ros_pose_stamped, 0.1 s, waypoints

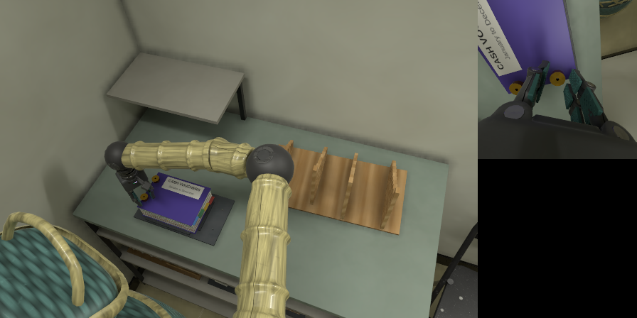R 541 389 107, 0 1 -100, -84 54 0, 38. Base. Camera 91 -293 1213, 51 31 -80, 39 -92 -11
pose: {position: {x: 0.5408, y: 0.3895, z: 0.1068}, orientation: {x: -0.482, y: 0.876, z: 0.004, w: 0.003}}
gripper: {position: 0.0382}
base: {forward: 0.0000, left: 0.0000, turn_left: 0.000}

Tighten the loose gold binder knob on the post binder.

pose: {position: {x: 0.5404, y: 0.3894, z: 0.1067}, orientation: {x: -0.481, y: 0.877, z: 0.005, w: 0.004}}
base: {forward: 0.0000, left: 0.0000, turn_left: -0.001}
